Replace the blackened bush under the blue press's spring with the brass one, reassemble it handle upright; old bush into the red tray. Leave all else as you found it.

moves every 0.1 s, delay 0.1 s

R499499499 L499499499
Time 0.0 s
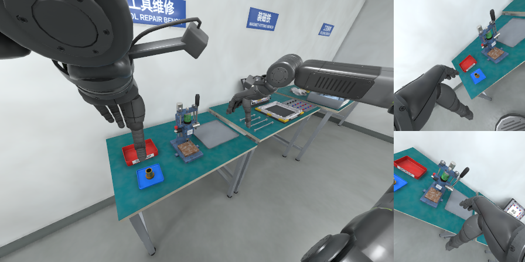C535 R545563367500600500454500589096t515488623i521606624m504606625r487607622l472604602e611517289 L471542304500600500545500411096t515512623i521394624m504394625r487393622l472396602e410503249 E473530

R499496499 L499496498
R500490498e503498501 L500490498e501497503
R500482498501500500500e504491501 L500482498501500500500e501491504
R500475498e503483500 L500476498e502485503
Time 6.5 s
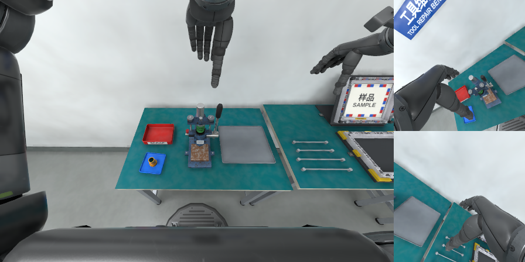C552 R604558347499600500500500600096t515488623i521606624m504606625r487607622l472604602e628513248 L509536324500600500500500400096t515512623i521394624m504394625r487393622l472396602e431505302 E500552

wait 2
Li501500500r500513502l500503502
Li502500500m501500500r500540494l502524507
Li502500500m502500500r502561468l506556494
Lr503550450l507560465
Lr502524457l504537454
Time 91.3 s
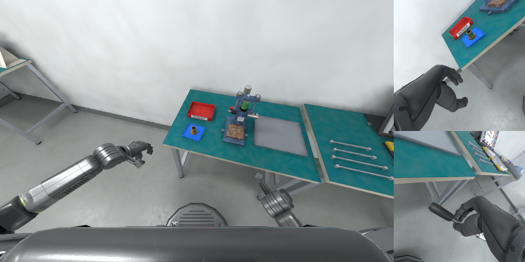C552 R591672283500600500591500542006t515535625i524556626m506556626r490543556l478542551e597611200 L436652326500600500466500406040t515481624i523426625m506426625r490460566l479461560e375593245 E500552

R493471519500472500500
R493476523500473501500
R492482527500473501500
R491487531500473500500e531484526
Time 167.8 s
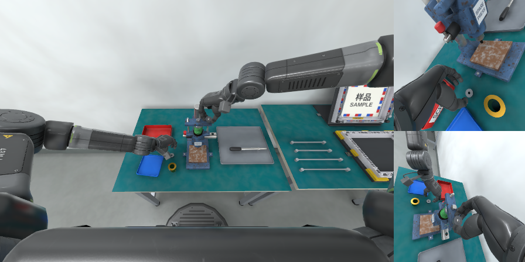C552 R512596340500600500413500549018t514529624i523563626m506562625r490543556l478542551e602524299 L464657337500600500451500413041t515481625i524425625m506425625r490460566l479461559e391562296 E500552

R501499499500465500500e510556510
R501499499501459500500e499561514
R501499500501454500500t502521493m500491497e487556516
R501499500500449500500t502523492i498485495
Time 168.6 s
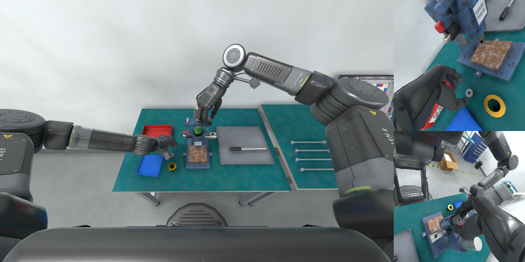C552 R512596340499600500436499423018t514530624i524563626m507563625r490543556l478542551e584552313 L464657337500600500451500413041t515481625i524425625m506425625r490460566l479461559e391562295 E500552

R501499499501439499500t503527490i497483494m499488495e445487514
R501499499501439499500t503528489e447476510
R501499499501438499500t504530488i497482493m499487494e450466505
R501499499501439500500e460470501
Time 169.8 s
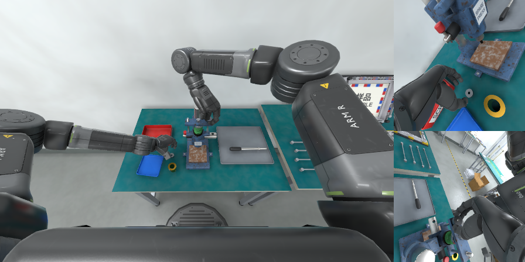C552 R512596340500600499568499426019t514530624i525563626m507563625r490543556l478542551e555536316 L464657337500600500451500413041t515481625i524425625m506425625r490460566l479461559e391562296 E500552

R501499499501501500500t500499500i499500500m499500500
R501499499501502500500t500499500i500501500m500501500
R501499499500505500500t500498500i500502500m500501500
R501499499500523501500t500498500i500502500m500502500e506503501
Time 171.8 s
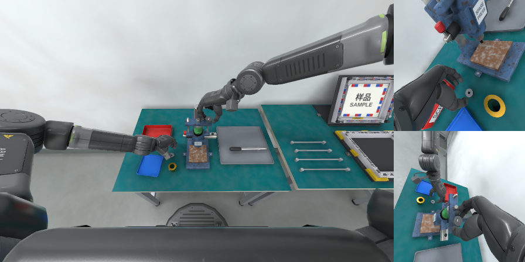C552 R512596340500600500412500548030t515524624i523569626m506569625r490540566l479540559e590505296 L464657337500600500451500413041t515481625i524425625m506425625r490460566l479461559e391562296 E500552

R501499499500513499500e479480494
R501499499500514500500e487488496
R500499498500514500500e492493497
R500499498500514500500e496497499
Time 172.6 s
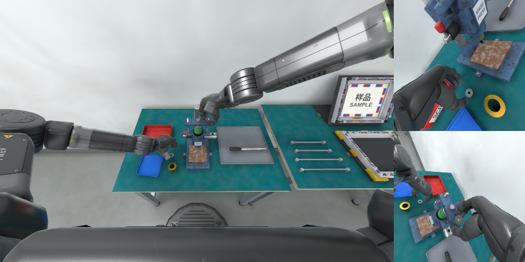C552 R512596340501600499451501587030t515524624i523569626m506569625r490540566l479540559e584502296 L464657337500600500451500413041t515481625i524425625m506425625r490460566l479461559e391562296 E500552

R499498500501551500500
R498499499500558500500
R498499499500562500500e459517523
R499500499500563500500e471541532
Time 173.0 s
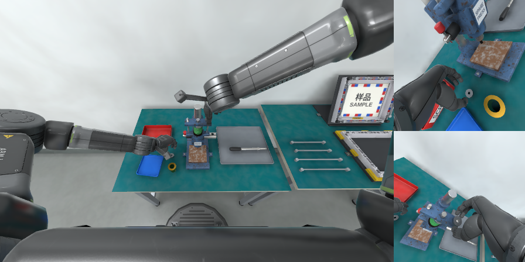C552 R512596340499600501528500596030t515524624i523569626m506569625r490540566l479540559e571504302 L464657338500600500451500413041t515481625i524425625m506425625r490460566l479461559e391562296 E500552

R502501499499563499500e471543529
R503501498499563499500
R501500498499563500500e460513508
R500499497499557500500
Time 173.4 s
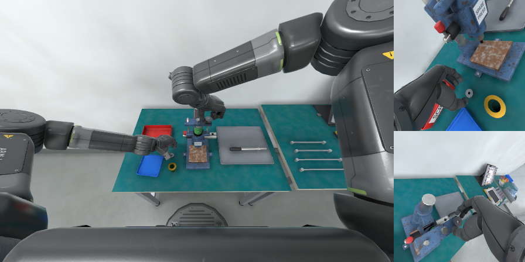C552 R512596340500600500592500538030t515524624i523569626m506569625r490540566l479540559e557517310 L464657337500600500451500413041t515481625i524425625m506425625r490460566l479461559e391562295 E500552

R500498498500535500500
R501499499500513500500
R502499499500502500500
hold
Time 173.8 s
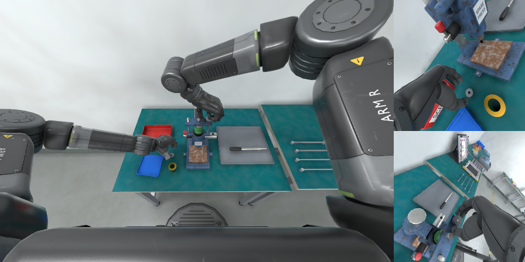C552 R512596340500600500600500507030t515524624i523569626m506569625r490540566l479540559e553519311 L464657337500600500451500413041t515481625i524425625m506425625r490460566l479461559e391562296 E500552

Rt500503500i500495499m500497500
R501499499500499500500t500504500i500493499m500495500
Rt500504500
R501499499500498500500t500504500i500501500m500495500
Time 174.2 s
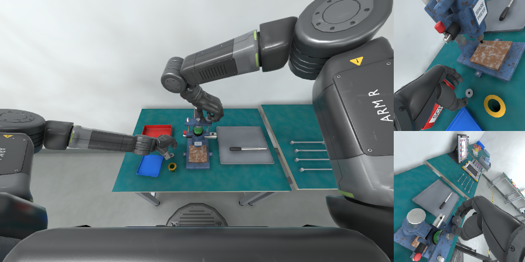C552 R512596340500600500600500508023t515527624i524565625m506565625r490540566l479540559e553519311 L464657337500600500451500413041t515481625i524425625m506425625r490460566l479461559e391562296 E500552

Rt500499500i500501500m500495500
Rt500505499i500496499m500498499
R501500499500493500500t501516495i499490497m500493496r500500497l500500498
R501500499500472501500t501518495e511490496
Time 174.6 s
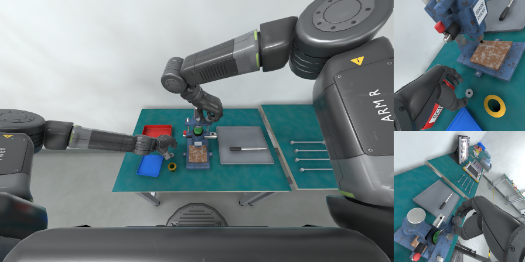C552 R512596340501600500599499513020t515529624i524564625m506563625r490540565l479540559e554519311 L464657337500600500451500413041t515481625i524425625m506425625r490460566l479461559e391562296 E500552

R501499499500450501500t502519494i499490498m500492497r500500497l501500497
R501499499500440500500t503522493i498489497m499490496r500500497
R501499499500438500500t503524491i498487496m499489495r500500497l501500498e547499495
R501499499500438501500t503527489i498486495m499487494r500500497l500500498
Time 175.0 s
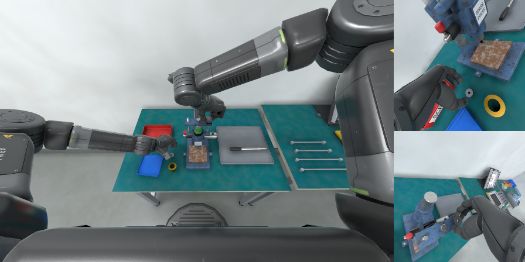C552 R512596340501600500562500579019t515530624i524564625m506563625r490540561l479540556e567515309 L464657338500600500451500413041t515481625i524425625m506425625r490460566l479461559e391562296 E500552

R501499499500437501500t503528489i498485495r500500497l500500498
R501499499501438501500l500500498e558507483
R501499499501440500500r500501497l500501498
R501499499500447500500
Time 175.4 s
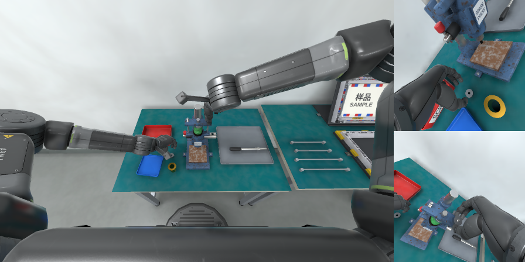C552 R512596340500600500478500598018t515530624i524564625m505562624r491540558l479540553e590518303 L464657337500600500451500413041t515481625i524425625m506425625r490460566l479461559e391562296 E500552

R501499499500455500500e531507486
R501499499500460501500r499501499l500501499
R501499499500463500500
R501499499500466500500
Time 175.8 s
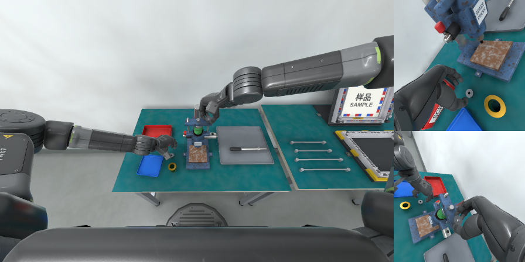C552 R512596340500600500427500568018t515531624i524564625m505562624r490541557l478541552e600521298 L464657337500600500451500413041t515481625i524425625m506425625r490460566l479461559e391562296 E500552

R500499499500467501500i497484494r500502499l500501499e511527503
R500499499499466501500e513545507
R501499499499463500500e508555510
R501499499500460500500e498557513
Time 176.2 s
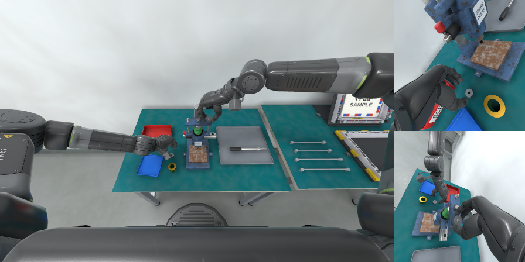C552 R512596340500600500403500526018t515530624i523564625m505562624r490543556l478542551e604536301 L464657337500600500451500413041t515481625i524425625m506425625r490460566l479461559e391563296 E500552

R501499499500456500500e485551516
R501499499500449500500
R501499499501443500500
R501499499501439500500
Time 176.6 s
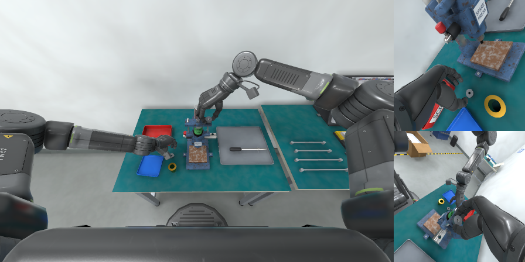C552 R512596340500600500410500457018t515531624i523565625m505563624r490543556l478542551e594552308 L464658337500600500451500413041t515481625i524425625m506425625r490460566l479461559e391563295 E500552

R501499499501438500500e446497523
R501499499500436500500
R501499499500437499500e442487515
R501499499501438499500e447472510
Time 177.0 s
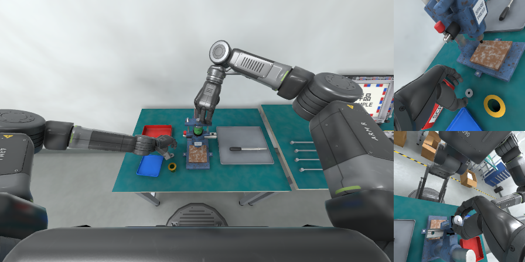C552 R512596340499600499476499403018t515530624i523564625m505562624r490543556l478542551e572550316 L464657337500600500451500413041t515481625i524425625m506425625r490460566l479461559e391562295 E500552

R501499499501437500500e454464503
R501499499500437500500e460467499
R501499499500443500500e472474497
R502499499500465500500
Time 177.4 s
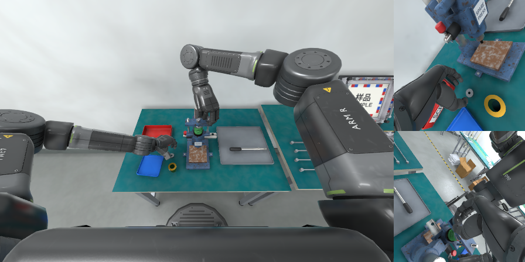C552 R512596340500600500558500419018t515530624i523565625m505562624r490543556l478542551e557537316 L464657337500600500451500413041t515481625i524425625m506425625r490460566l479461559e391563296 E500552

R502498499500486500500
hold
hold
R502499499500501500500t501520493i498488496m500492496
R502499499500502500500t500506498i500497499m500497499
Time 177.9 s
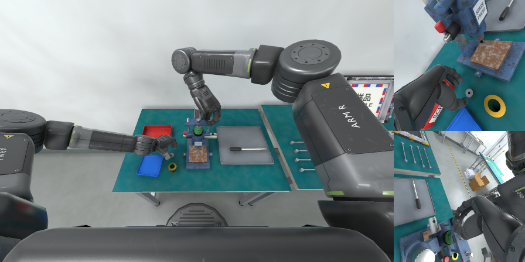C552 R512596340500600500568500427018t515530624i523564625m505562624r490543556l478542551e555536316 L464657337500600500451500413041t515481625i524425625m506425625r490460566l479461559e391563296 E500552

Rt500499500i500501500m500501500
R501499499500506500500t500499500i500501500m500501500
R501499499501526500500t500499500i500502500m500502500e506501500
R502499499501548500500t501499500i500502500m500502500
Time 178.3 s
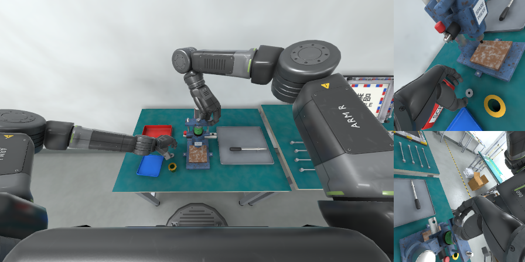C552 R512596340501600500562499422023t515528624i523566625m505564625r490543556l478542551e556536316 L464657337500600500451500413041t515481625i524425625m506425625r490460566l479461559e391563296 E500552

R502499500500560501500t501497500i500503500m500503500e530507500
R502499499500563501500i500501500e541504497
R502498499500564501500e549499493
R501498498500563501500
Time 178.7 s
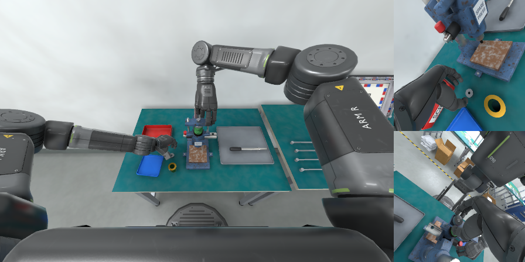C552 R512596340501600500484501401028t515525624i524568625m505567625r490543556l478542551e572537315 L464657337500600500451500413041t515481625i524425625m506425625r490460566l479461559e391562295 E500552

R501499498500564501500m501501500r500498504l501498502e555491483
R500498498500563501500i500501500l501498503
R501498498500563501500r500499504e548480474
R500498498500562501500r500500502
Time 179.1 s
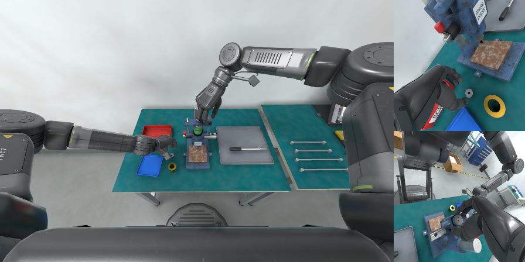C552 R512596340501600500413501450029t515525624i524569625m506568625r490541559l479540553e592532307 L464657337500600500451500413041t515481625i524425625m506425625r490460566l479461559e391562295 E500552

R500498498500557501500r500500502l500500502e522460474
R499498498500550501500r500500502
R499498498501542501500r500500502
R499498498501529501500m500501500r500499503l500500502
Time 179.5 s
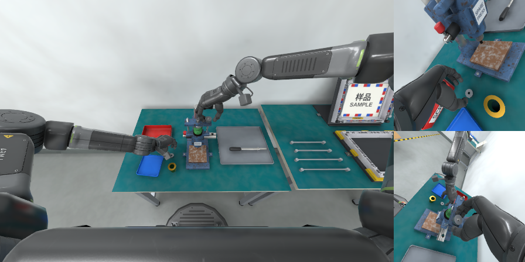C552 R512596340501600500403501526029t515525624i524569625m506568625r490541562l478540555e595514298 L464657337500600500451500413041t515481625i524425625m506425625r490460566l479461559e391563296 E500552

R499498498500519501500r500499503
R500499499500515500500r500500502l500500502e470467491
R501499500500514500500r500500502e469470491
R501499499500514499500l500500501e477479493
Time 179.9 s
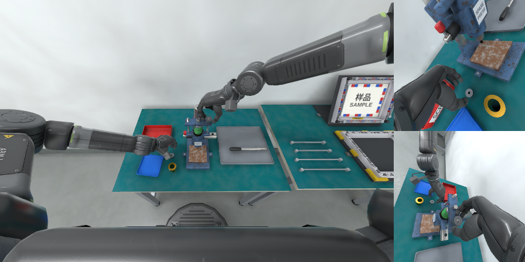C552 R512596340500600500415500552030t515525624i524569625m506569625r490541565l478540558e584499294 L464657337500600500451500413041t515481625i524425625m506425625r490460566l479461559e391562296 E500552

R500499498500514500500e488489496
R500499498500513500500l500499501e492493498
R501499499500513500500l501499501e496497499
R501500499500517500500l501499501e507508503
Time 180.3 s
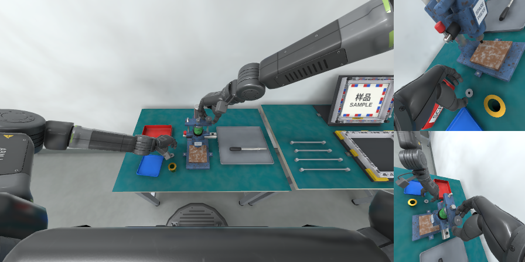C552 R512596340500600500426500567030t515525624i524569625m506569625r490540566l478540559e580496293 L464657337500600500451500413041t515481625i524425625m506425625r490460566l479461559e391563296 E500552

R500500499500528500500e519522511
R500498499500539500500
R501497500501546500500
R500499499501553500500e462497511
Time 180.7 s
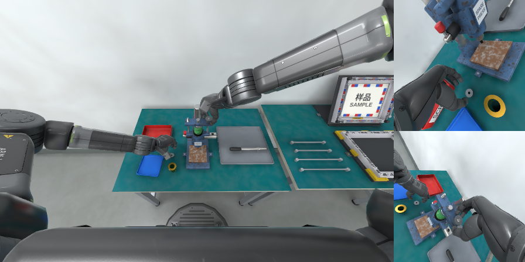C552 R512596340500600500461500592030t515525624i524569625m506569625r490540566l479539559e582502297 L464657337500600500451500413041t515481625i524425625m506425625r490460566l479461559e391563296 E500552

R498499499500560500500e458506518
R498499500500563500500e467529528
R500500499500563500500e473542532
R503501498499563499500
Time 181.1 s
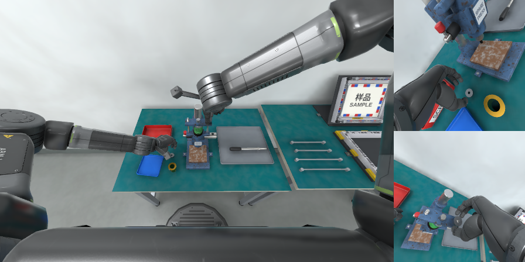C552 R512595340499600501542500591030t515525624i524569625m506569625r490540566l479539559e569511307 L464657338500600500451500413041t515481625i524425625m506425625r490460566l479461559e392562296 E500552

R502500498499563499500
R500500498499563500500e461513508
R500499498499553500500
R501498498500530500500
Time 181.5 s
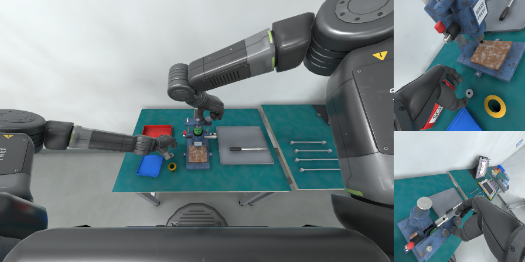C552 R512596340500600500597500524030t515524624i524569625m506569625r490540566l479539559e554518311 L464657337500600500451500413041t515481625i524425625m506425625r490460566l479461559e391562296 E500552

R502500498500510500500
R502500499
hold
Rt500503500i500496500m500496500
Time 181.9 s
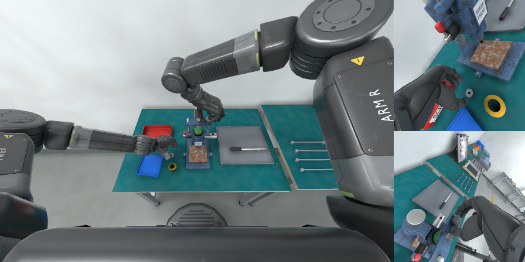C552 R512596340500600500600500508030t515524624i524569625m506569625r490540566l479539559e553519311 L464657337500600500451500413041t515481625i524425625m506425625r490460566l479461559e391563296 E500552

R500499499500499500500t500504500
Ri500495500m500496500
R501499499500498500500t499503500i500495500m500496500
Rt499503500i500501500m500501500
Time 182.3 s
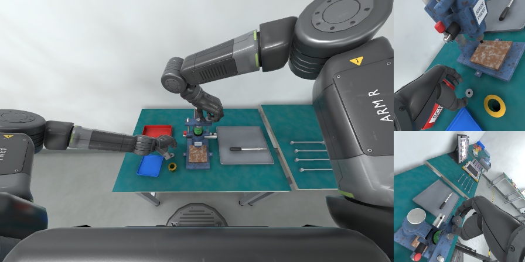C552 R512596340500600500600500509023t516528624i524566626m506566625r490540566l479539559e553519311 L464657337500600500451500413041t515481625i524425625m506425625r490460566l479461559e391563296 E500552

R501499499500498500500t500507499i499496499m500497499r500500499
R501499499500490500500t502518495i498491497m500492497r500500497l500500498
R501499499500467500500t503528489i498484495m500486494e513488495
R502499499500448501500t503528489m500486494r500500497l501500497
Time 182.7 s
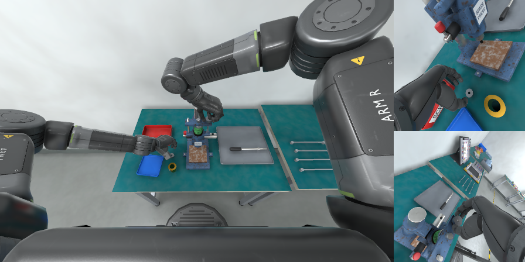C552 R512596340500600500598500520020t516530624i523564625m506565625r490540564l479539558e556517310 L464657337500600500451500413041t515481625i524425625m506425625r490460566l479461559e391562296 E500552

R502498499500439501500t502528489i498484495m499485494r500500497
R502498499500437501500m499485494l501501498e550501494
R502498499501438500500r500500497l500500498
R501499499501438500500t502529488l500500498
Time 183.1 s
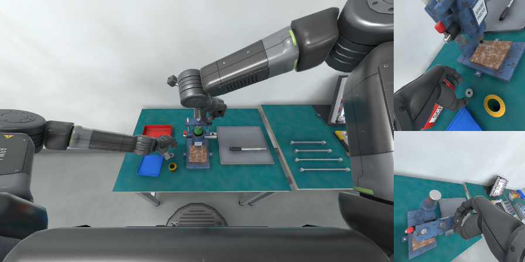C552 R512596340500600499548500588018t516530624i524563625m505563625r491540561l479540555e575515308 L464657337500600500451500413041t515481625i524425625m506425625r490460566l479461559e391562296 E500552

R501499499500438500500r500500497l500500498e557509484
R502498499500441501500e553509481
R502498499500449501500r499501498l500501498
R501499499500456500500
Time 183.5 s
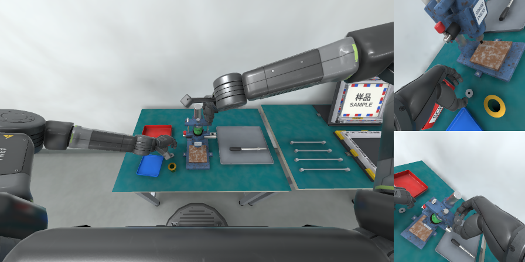C552 R512596340500600500466500594018t516531624i524563626m505564625r491540558l479540553e594519301 L464657337500600500451500413041t515481625i524425625m506425625r490460566l479461559e391563296 E500552

R501499499500460500500
R501499499500464501500r500501499l500501499
R501498500500467501500
R501498500500468501500e513532503
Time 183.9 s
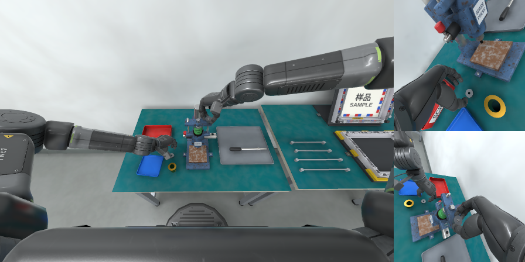C552 R512596340500600500421500562018t516531624i524563626m505564625r490541557l478541551e601523298 L464657337500600500451500413041t515481625i524425625m506425625r490460566l479461559e391563296 E500552

R501499500500467500500t501527489m500487494r500501499e511549508
R501499500500462500500t500524491i498487495m500488495e505557511
R501499500500458500500r500502499e494553513 Le500500500
R501499500500454500500t501527489i497485494m500487494
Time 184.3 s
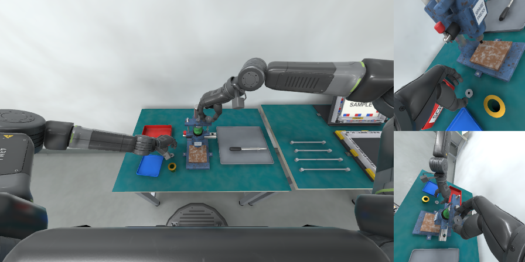C552 R512596340500600500401500517018t516531624i524563625m505564625r490542556l478541551e603543302 L464657337500600500451500413041t515481625i524425625m506425625r490460566l479461559e391563296 E500552

R501499500501447500500t501528488m500486494
R501499499501441500500i497484494
R500499499500438500500e447507526
R500499499500438499500t500526490i498484495
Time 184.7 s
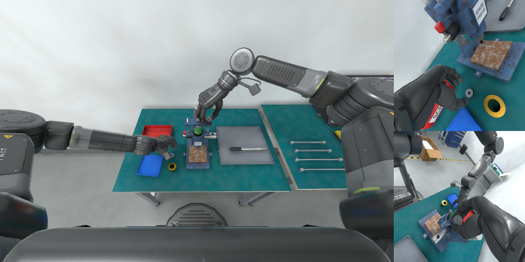C552 R512596340499600500417499444018t516531624i524564625m505564625r490543556l478541551e588551311 L464657337500600500451500413041t515481625i524425625m506425625r490460566l479461559e391563296 E500552

R500498499501437499500t500520493i498488496m501489496e441496519
R500499499501437500500t501523491i497486496m501488495e443486514
R500499499501436500500t502526489i497485495m500486494e446470508 Le500501500
R501499499501438499500t502528488e452467504
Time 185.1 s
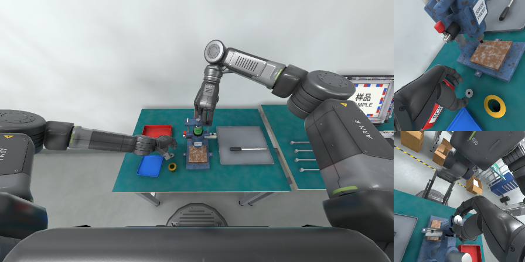C552 R512596340499600499491499400018t515530624i524563625m506564625r490543556l478541551e566546317 L464657337500600500451500413041t515481625i524425625m506425625r490460566l479461559e391563295 E500552

R501498499501438499500e461468499
R501498499501447499500e474475497
R501498499501468499500
hold
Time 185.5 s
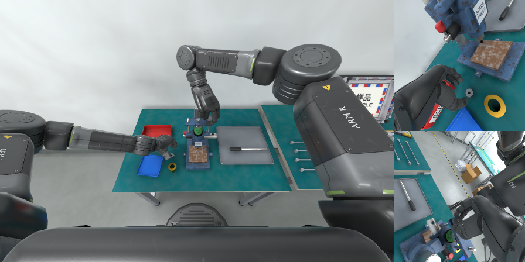C552 R512596340500600499565500424018t515531624i525563625m506564625r490543556l478541551e556536316 L464657337500600500451500413041t515481625i524425625m506425625r490460566l479461559e391563295 E500552

R502499499
hold
Rt501517494i498491497m500491496
R502498499500501500500t500503499i500498499m500498499
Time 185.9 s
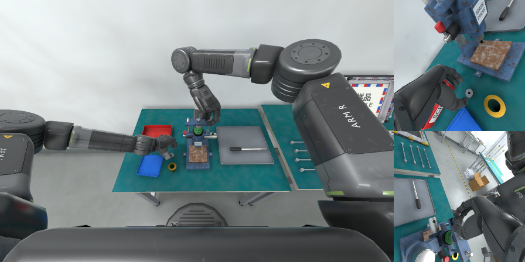C552 R512596340500600500568500426018t515531624i525563625m506564625r490543556l478541551e555536316 L464657337500600500451500413041t515481625i524425625m506425625r490460566l479461559e391563295 E500552

Rt500499500i500501500m500501500
R501499499500502500500t500499500i500502500m500501500
R501499499501511500500t500499500i500502500m500502500e501499500
R501499499501533500500t501499500i500503500m500502500
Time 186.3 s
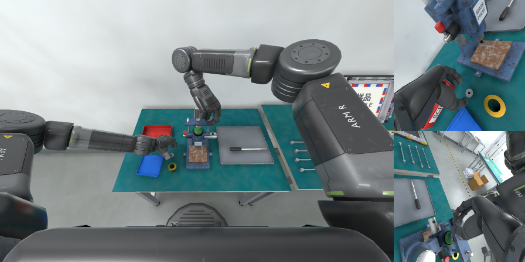C552 R512595340501600500563499422023t515528624i525565625m506566625r490543556l478541551e555536316 L464657337500600500451500413041t515481625i524425625m506425625r490460566l479461559e391563295 E500552

R502499499500552501500t501496500i499505500m500504500r500498502l500499501e522507501
R502500499500561501500t500497500m500503500r500499504l500499503e533504499
R502499499500563500500i499502500m500501500r500498507l501497504
R502498499500563500500l501499505e550497491
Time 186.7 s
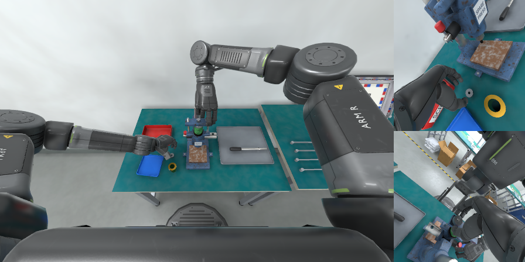C552 R512596340501600500487500401030t515525624i524570625m506570625r490542560l478540554e568537315 L464657337500600500451500413041t515481625i524425625m506425625r490460566l479461559e391563295 E500552

R502499498500562501500m501500500r500500504
R501498498500562501500r500500502l500500503e555490481
R501499498500562501500r500500502
R501498498501563500500l500500502e545476473
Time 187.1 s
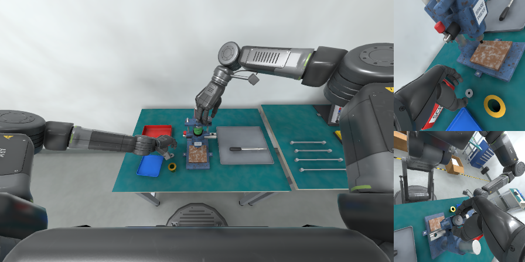C552 R512596340501600500415501447030t515525624i524570625m507569625r490541564l479539558e589534308 L464657337500600500451500413041t515481625i524425625m506425625r490460566l479461559e391563295 E500552

R500499498501560501500r500499501
R499498498501555501500r500499501e515456475
R499499497501550501500
R499498498501538501500e478443482
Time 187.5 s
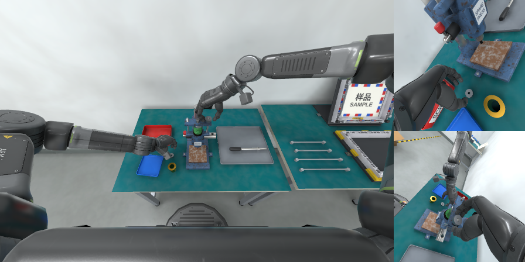C552 R512596340501600500403501525030t515525624i524570625m507570625r490540566l479539559e596516299 L464657337500600500451500413041t515481625i524425625m506425625r490460566l479461559e390563295 E500552

R499498498500524501500
R500499499500516500500
R501500499500514500500
R501499499500514500500e475476492
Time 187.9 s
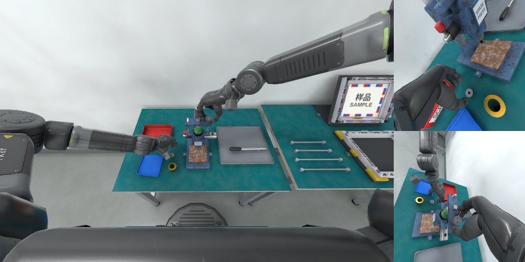C552 R512596340500600500414500552030t515525624i524570625m507570625r490540566l479539559e585501294 L464657337500600500451500413041t515481625i524425625m506425625r490460566l479461559e391563296 E500552

R501499498500514500500e483485494
R500499498500513500500e490491497
R500499498500514500500e493494498
R500499499500514500500
